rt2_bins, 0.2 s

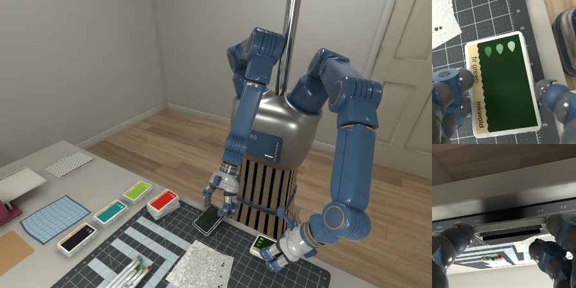R 531 -4 43, 57 -2 -82, 21 97 12, 56, tips 0 -38 116, 15 46 118, -15 35 117. L 592 224 58, 2 -57 -82, -98 15 -13, 55, tips 0 39 116, 15 -35 117, -15 -42 118. Camera 1020 294 638, -73 -44 -53, -52 85 0

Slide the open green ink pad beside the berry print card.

0 137 121 127 128 128 128 137 128 128 128 129 127 128 128 127 128 128 129 124 127 130 128 166 128 128 128 128 128 128 128 128 128
